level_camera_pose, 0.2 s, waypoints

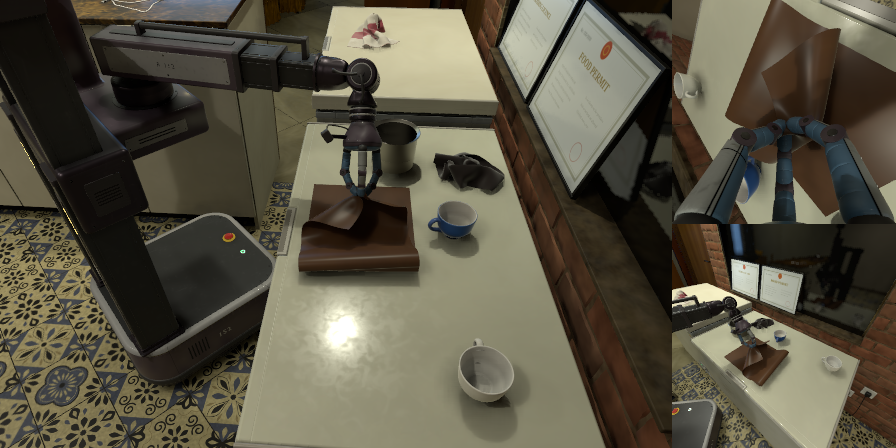R 57 633 792, -1 79 -61, 2 61 79, 2, tips 0 -3 147, 10 7 146, -10 6 147. Camera 732, 0 68 73, 100 0 0
R514658448499579439502561579002t500500500i500500500m500500500

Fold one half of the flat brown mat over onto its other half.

R514661454499585447502553585000t500508496i493494496m508494495
